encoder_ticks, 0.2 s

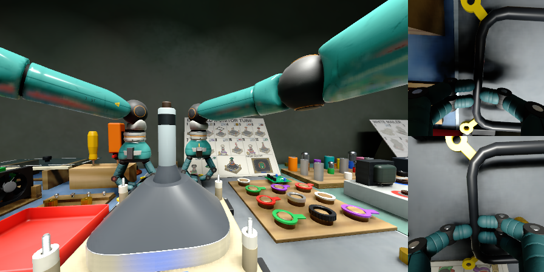R joints 112 28 -78 47 91 -84 -47, 652 -48 20, 0 1 -100, 0 100 1, 5, tips 0 -13 129, 12 10 130, -12 9 130. L joints 112 49 -86 72 -85 79 -42, 617 146 19, 0 1 -100, 0 -100 -1, 6, tips 0 13 129, 12 -9 130, -12 -10 130. Torso joints 366. Base. Head -7 2. Camera 183 -11 197, 99 -12 -4, -12 -99 0
3327,2370,1160,2581,3079,1091,1508,5,0,-13,129,12,10,130,-12,9,130,3320,2605,1073,2872,1083,2947,1565,6,0,13,129,12,-9,130,-12,-10,130,366,0,0,2048,1969,2072

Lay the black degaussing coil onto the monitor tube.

3355,2407,1180,2644,3086,1048,1542,0,0,-4,124,12,2,126,-12,1,126,3356,2634,1089,2913,1102,2989,1584,0,0,4,124,12,-3,127,-12,-3,127,366,0,0,2048,1970,2072
